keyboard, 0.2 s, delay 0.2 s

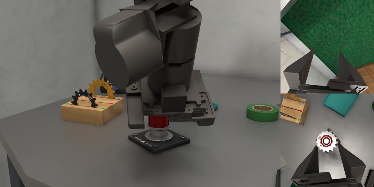R 29 161 517, -4 87 49, 100 0 8, 61. L 121 124 -4, 0 100 -1, 16 -1 -99, 75. Camera 232, 0 26 96, 100 2 0

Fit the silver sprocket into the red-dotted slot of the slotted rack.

R> r2 x10
